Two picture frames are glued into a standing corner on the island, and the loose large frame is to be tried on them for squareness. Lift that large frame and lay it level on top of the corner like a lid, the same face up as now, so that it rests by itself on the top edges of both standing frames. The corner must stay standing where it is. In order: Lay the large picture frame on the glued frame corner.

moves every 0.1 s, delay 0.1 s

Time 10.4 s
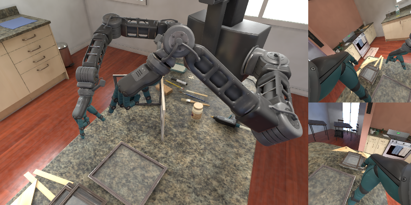C542 R437651382533592478445500417072t515488623i516605624m506544575r490540567e448588501 L485591352487599504589509544072t515512623i516395624m506456575r490459566e585596337

R500505500 L504512497501498501500
R500510500 L508525494503495501500
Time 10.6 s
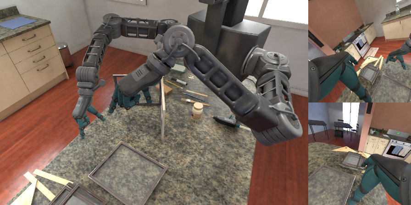C542 R437651382533592478445500417072t515488623i516605624m506544575r490540567e448588501 L485591352487599505589510545072t515512623i516395624m506456575r490459566e585596337

R501516500 L513538492504492502500
R500520500 L515545491505491503500
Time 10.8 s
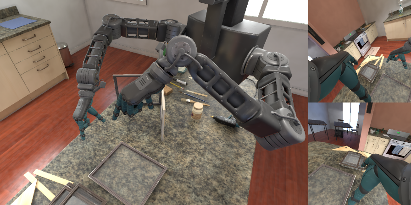C542 R437654382533592478445500417072t515488623i516605624m506544575r490540567e448589501 L487598350486599507587509549072t515512623i516395624m506456575r490459566e588600336

R500522500 L515550490506491503500
R501522500 L514551490505491502500e531526497
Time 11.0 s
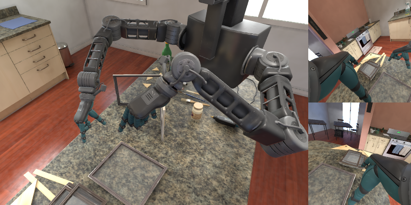C542 R437659382533592478445500417072t515488623i516605624m506544575r490540567e448591500 L490608348483598509583509556072t515512623i516395624m506456575r490459566e594607334

R501521500 L513551491505491502500
R500521500e500503494 L513551491505492502500
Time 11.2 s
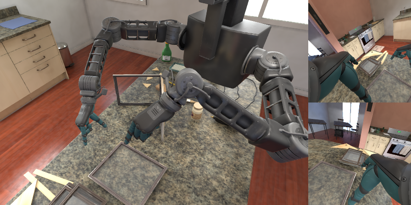C542 R437663382533592478445500417072t515488623i516605624m506544575r490540567e448593499 L493619346481597512578508561072t515512623i516395624m506456575r490459566e600613333

R499521500e500503493 L512552492505492502500
R500520500e500507495 L511552493504492502500
